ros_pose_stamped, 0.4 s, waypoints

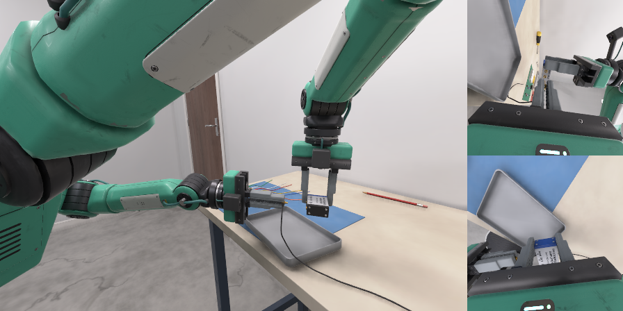R 381 -551 107, 0 7 -100, -6 -100 -7, 39. L 359 -472 107, -4 -100 -7, 0 -7 100, 5. Camera -103 -509 300, 95 27 -18, 26 -96 -8
right_pose: {position: {x: 0.3814, y: -0.5514, z: 0.1075}, orientation: {x: -0.999, y: 0.032, z: 0.001, w: 0.037}}
right_gripper: {position: 0.0390}
left_pose: {position: {x: 0.3593, y: -0.4717, z: 0.1067}, orientation: {x: 0.733, y: -0.016, z: -0.015, w: 0.680}}
left_gripper: {position: 0.0048}

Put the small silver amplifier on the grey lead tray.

right_pose: {position: {x: 0.3835, y: -0.5197, z: 0.1090}, orientation: {x: -0.999, y: 0.035, z: 0.001, w: 0.038}}
right_gripper: {position: 0.0003}
left_pose: {position: {x: 0.3593, y: -0.4718, z: 0.1066}, orientation: {x: 0.733, y: -0.016, z: -0.015, w: 0.680}}
left_gripper: {position: 0.0001}
